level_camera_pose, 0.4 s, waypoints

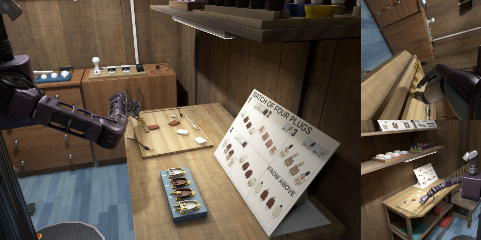R -215 540 1187, 49 84 25, -23 -15 96, 3, tips 12 28 105, 13 50 106, 6 37 63, -8 34 56, -18 33 50. Base. Camera 587, -1 42 91, 100 2 0
R446635547549584525477485596003t500500500i500500500m500500500r500500500l500500500 B500500500

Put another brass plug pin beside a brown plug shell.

R446637547550583525477486596002i500499500
